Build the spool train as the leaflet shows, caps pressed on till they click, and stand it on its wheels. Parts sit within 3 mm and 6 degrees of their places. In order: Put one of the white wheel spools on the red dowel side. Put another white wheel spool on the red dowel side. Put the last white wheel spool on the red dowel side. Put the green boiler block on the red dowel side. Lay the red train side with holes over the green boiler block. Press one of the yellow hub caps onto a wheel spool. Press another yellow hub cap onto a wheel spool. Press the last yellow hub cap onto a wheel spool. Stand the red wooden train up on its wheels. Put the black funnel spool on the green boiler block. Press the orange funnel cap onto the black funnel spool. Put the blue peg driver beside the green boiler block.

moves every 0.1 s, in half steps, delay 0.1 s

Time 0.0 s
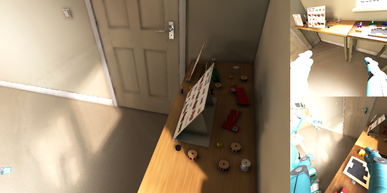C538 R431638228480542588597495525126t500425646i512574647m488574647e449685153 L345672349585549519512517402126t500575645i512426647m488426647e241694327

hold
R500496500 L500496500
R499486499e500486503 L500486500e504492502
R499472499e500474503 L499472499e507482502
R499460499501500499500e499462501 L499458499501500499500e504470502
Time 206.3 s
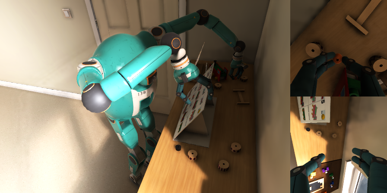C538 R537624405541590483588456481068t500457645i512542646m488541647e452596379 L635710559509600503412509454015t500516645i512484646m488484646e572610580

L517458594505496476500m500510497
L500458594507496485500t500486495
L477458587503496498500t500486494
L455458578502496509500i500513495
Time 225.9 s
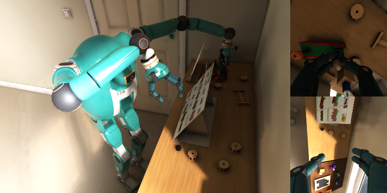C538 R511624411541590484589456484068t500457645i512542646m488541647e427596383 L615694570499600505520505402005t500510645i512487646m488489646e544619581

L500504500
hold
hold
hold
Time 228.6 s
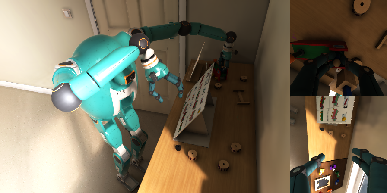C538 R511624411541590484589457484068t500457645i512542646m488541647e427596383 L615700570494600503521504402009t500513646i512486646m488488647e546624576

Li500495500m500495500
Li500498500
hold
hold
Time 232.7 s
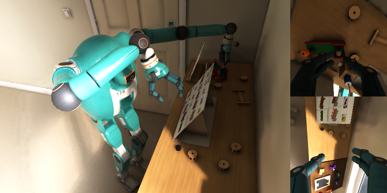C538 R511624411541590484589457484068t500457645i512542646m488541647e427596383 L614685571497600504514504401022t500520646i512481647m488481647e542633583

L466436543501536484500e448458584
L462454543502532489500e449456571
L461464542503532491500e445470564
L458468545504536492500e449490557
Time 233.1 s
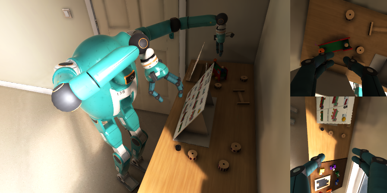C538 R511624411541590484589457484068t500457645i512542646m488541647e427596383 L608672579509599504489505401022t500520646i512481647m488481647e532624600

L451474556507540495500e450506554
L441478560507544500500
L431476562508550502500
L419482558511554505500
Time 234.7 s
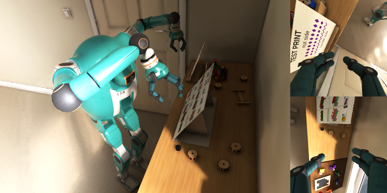C538 R511624411541590484589457484068t500457645i512542646m488541647e427596382 L539668593512599508401513493022t500520646i512481647m488481647e475632632

L491502497
L499502498
hold
hold
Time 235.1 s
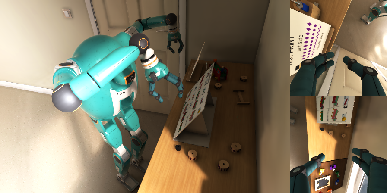C538 R511624411541590484589457484068t500457645i512542646m488541647e427596382 L536669591512599508401512497022t500520646i512481647m488481647e473633632

hold
hold
hold
hold
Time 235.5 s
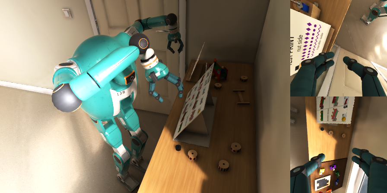C538 R511624411541590484589457484068t500457645i512542646m488541647e427596382 L536669591512599508401512497022t500520646i512481647m488481647e473633632

hold
hold
hold
hold
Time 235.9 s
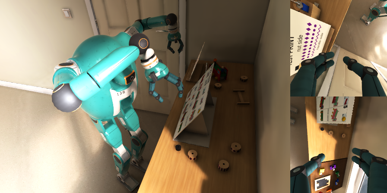C538 R511624411541590484589457484068t500457645i512542646m488541647e427596382 L536669591512599508401512497022t500520646i512481647m488481647e473633632

done
